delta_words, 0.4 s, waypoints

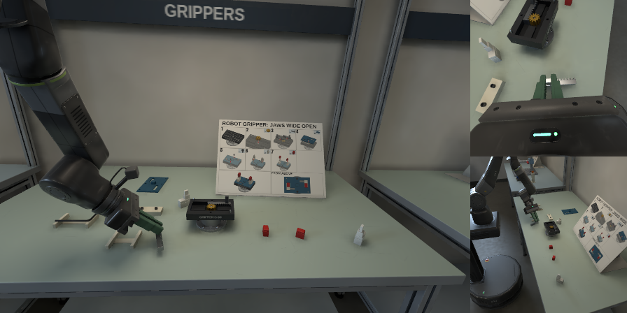R -190 354 463, 64 71 29, 40 1 -92, 9. Base. Camera 396, 1 32 95, 100 -4 0

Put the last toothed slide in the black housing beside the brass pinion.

R right 28 up 98 away 21 tipaway 5 ccw 22 tipleft 4 close 9 B500500500
